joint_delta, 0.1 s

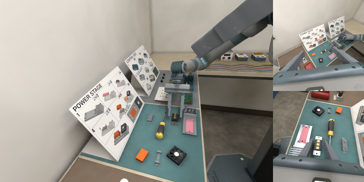R joints 24 36 -40 116 -122 74 -22, 517 -95 37, 18 56 -81, 95 -31 -1, 50. L joints 71 58 -27 125 -80 86 20, 533 228 503, 43 -61 -67, -75 -66 11, 128. Torso joints 836. Camera 679 486 556, 5 -86 -51, -99 1 -10

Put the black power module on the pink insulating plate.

R489497494482491482484500
